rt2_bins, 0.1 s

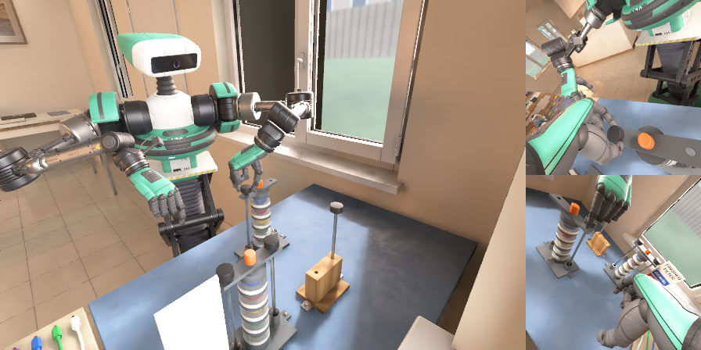R 453 -74 214, 1 0 -100, 76 64 1, 49, tips 15 3 124, 15 90 125, 6 44 75, -10 40 66, -22 39 59. L 462 137 253, -1 -1 -100, 41 91 -1, 15, tips 14 -26 124, 17 -66 125, 7 -45 63, -10 -43 56, -22 -42 51. Base. Camera 1095 -56 583, -85 33 -41, 38 92 -5

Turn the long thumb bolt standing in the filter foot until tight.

0 128 128 128 128 128 128 126 128 128 128 128 128 128 128 128 128 128 128 128 128 128 128 126 127 128 128 128 128 255 129 127 128 128 128 128 128 128 128 128 128 128 128 128 128 128 128 128
